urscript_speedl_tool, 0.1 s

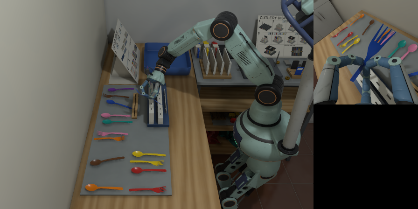R -28 933 1141, -38 63 -68, -39 55 73, 6, tips 0 -14 132, 7 6 130, -7 6 130. Base. Camera 1973, 1 65 76, 100 -2 0

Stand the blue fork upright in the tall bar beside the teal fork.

speedl(in_tool([-0.024, 0.072, -0.257, -0.30, 1.28, -0.35]), a=5)
rq_move(255)
set_thumb([0.000, 0.000, 0.000])
set_index([0.000, 0.000, 0.000])
set_middle([0.000, 0.000, 0.000])
set_base([0.000, 0.000, 0.00])
